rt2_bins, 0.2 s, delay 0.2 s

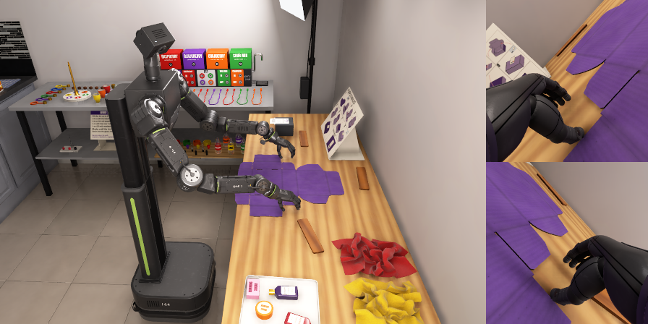R 650 -225 19, 22 5 -97, 95 21 23, 46, tips 13 12 104, 18 70 106, 3 71 105, -10 71 102, -23 72 92. L 650 228 19, 22 -5 -97, -95 20 -23, 47, tips 13 -11 104, 18 -70 106, 3 -71 105, -10 -71 102, -23 -72 92. Base. Camera 567 -1558 1037, -7 86 -51, 100 7 -3

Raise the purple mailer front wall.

0 115 143 142 129 123 124 89 128 129 128 128 128 128 128 128 128 128 128 128 128 128 128 127 117 140 131 131 109 92 128 127 128 128 128 128 128 128 128 128 128 128 128 128 128 128 128 128
